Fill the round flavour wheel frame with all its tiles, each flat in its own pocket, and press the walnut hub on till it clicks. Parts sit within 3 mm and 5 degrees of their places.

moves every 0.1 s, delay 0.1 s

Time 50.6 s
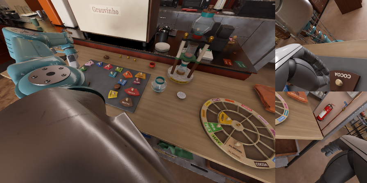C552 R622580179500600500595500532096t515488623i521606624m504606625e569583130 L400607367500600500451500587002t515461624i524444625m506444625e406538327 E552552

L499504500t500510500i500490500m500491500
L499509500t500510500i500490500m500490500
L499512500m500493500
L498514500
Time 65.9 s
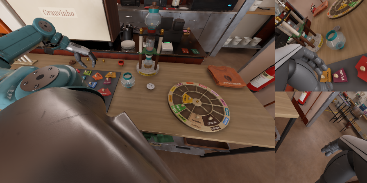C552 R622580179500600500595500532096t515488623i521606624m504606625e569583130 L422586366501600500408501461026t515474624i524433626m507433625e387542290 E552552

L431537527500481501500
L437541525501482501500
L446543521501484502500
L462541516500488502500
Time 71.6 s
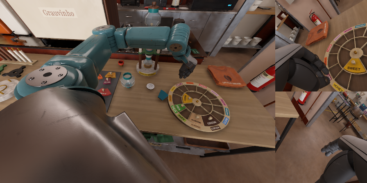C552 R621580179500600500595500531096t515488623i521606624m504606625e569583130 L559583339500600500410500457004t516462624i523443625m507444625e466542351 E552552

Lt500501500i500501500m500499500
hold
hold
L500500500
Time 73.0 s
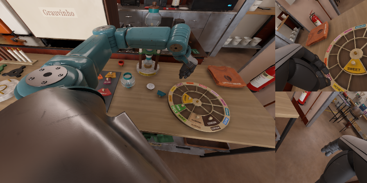C552 R622580179500600500595500532096t515488623i521606624m504606625e569583130 L559583339500600500410500457008t515465625i524441626m506444624e467542351 E552552

Lt500538500i494463499m499513463
Lt501530498i495472496m501503464
Lt501519496i495482495m501498479
Lt500511497i496491497
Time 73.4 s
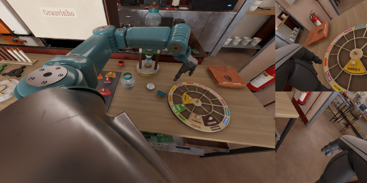C552 R622580179500600500595500532096t515488623i521606624m504606625e569583130 L559583339500600500410500457059t516503626i519401626m506458581e467542351 E552552

Lm500499496
hold
Lt500492501i500503501
L499503500t500486501i500509501
L499506500502501500500t500485501i500511502
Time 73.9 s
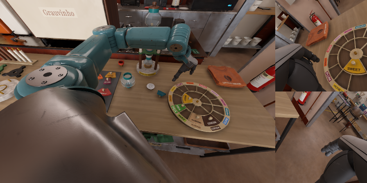C552 R622580179500600500595500532096t515488623i521606624m504606625e569583130 L559583339500600500410500457069t515510624i515395624m506457574e467542351 E552552

L497510499504503500500t500489500i500512500
L495513498505505500500t500495500i500510500
L494516497508506500500t500497500i500504500
L492519497510508500500t500497500i500501500
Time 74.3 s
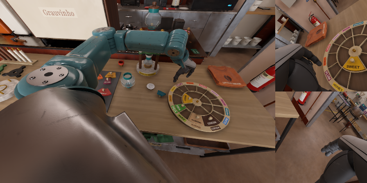C552 R622580179500600500595500532096t515488623i521606624m504606625e569583130 L558586338501600505408502461045t515494624i516411625m506457574e465544351 E552552

L491520497511509501500t500494500i500504500m500500498
L491520497512509501500t499500500i500502500m501500500
L491520496512509500500t500502500m500500501
L491519496511510500500t500503500m500500501
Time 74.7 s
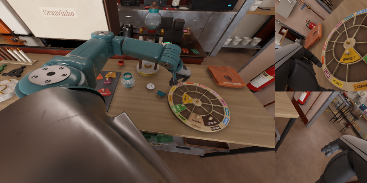C552 R622580179500600500595500532096t515488623i521606624m504606625e569583130 L554595338501598521404507473040t515490625i516414625m506457573e462547350 E552552

L491516496511510500500
L490513497512510500500
L490509497512509501500
L491505496511509501500
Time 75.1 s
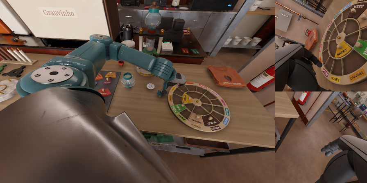C552 R622580179500600500595500532096t515488623i521606624m504606625e569583130 L550601337506593537401510489043t515493625i516413626m506457574e458551350 E552552

L491503497511509500500
L490502497512509500500
L490501497512510501500
L490501497511510501500
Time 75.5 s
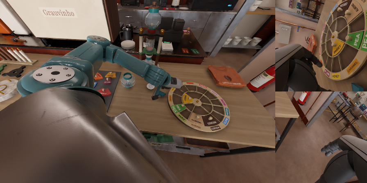C552 R622580179500600500595500532096t515488623i521606624m504606625e569583130 L547603336511585551401510504043t515493625i516413626m506457574e455552349 E552552

L490501497511509500500e490497499
L490501497512509500500
L491502497512509500500
L490505497511510501500
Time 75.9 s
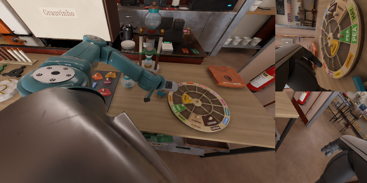C552 R622580179500600500595500532096t515488623i521606624m504606625e569583130 L543603335519575563402508520043t515493625i516413626m506457574e450551349 E552552

L490509497511510501500
L490512498512509500500
L490515498512509500500
L490517498511509500500
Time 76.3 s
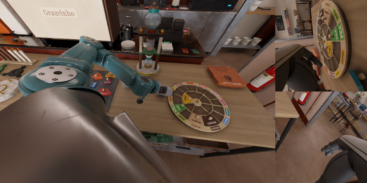C552 R622580179500600500595500532096t515488623i521606624m504606625e569583130 L539606334528564572406502534043t515493625i516413626m506457574e445553348 E552552

L491518498510508500500
L492519498509507500500
L495519499506506500500
L497517499504504500500
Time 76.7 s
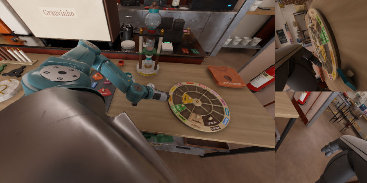C552 R622580179500600500595500532096t515488623i521606624m504606625e569583130 L535613334537553577411496545043t515493625i516413626m506457574e442556346 E552552

L498515500
L499512500
L500508500
L500505500
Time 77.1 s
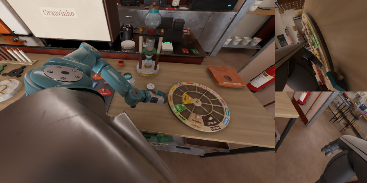C552 R622580179500600500595500532096t515488623i521606624m504606625e569583130 L535619334540550577413495548043t515493625i516413626m506457574e442559345 E552552

L500503500
hold
hold
L502502504
